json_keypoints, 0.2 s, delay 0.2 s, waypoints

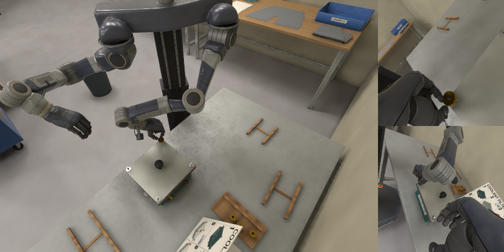R 266 -435 322, 0 -1 -100, 26 97 -1, 40, tips 15 19 124, 21 74 126, 4 74 125, -13 75 122, -28 76 109. L 225 -150 128, -3 0 -100, 28 -96 -1, 0, tips 16 -39 122, 15 -62 124, 7 -44 64, -10 -42 57, -22 -41 51. Base. Camera 855 -88 916, -64 10 -76, 22 97 -5
{"right": {"points": [265.9, -434.7, 441.9, 258.0, -464.3, 322.1, 273.7, -406.6, 321.7], "thumb": [15.0, 19.2, 124.4], "index": [21.3, 74.2, 125.6], "middle": [4.3, 73.6, 125.4], "ring": [-13.0, 74.7, 122.0], "little": [-27.6, 76.1, 109.3]}, "left": {"points": [228.8, -150.3, 247.5, 228.2, -159.8, 127.4, 222.6, -140.5, 127.6], "thumb": [15.6, -38.9, 121.7], "index": [15.4, -62.5, 124.4], "middle": [6.7, -44.1, 64.1], "ring": [-10.4, -41.9, 57.0], "little": [-22.0, -41.4, 51.4]}, "base": [0.0, 0.0, 0.000]}

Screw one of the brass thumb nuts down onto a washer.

{"right": {"points": [266.7, -435.1, 441.6, 258.7, -464.6, 321.8, 274.4, -406.9, 321.4], "thumb": [15.2, 19.0, 124.4], "index": [21.3, 73.7, 125.6], "middle": [4.3, 73.5, 125.3], "little": [-28.0, 76.6, 109.3]}, "left": {"points": [231.3, -150.4, 247.2, 234.6, -169.1, 127.2, 223.8, -131.9, 127.3], "thumb": [14.6, -22.7, 124.3], "index": [14.9, -71.6, 125.4], "middle": [6.2, -43.1, 72.3], "ring": [-10.4, -40.5, 62.5], "little": [-20.9, -38.9, 58.1]}, "base": [0.2, -0.2, 0.000]}
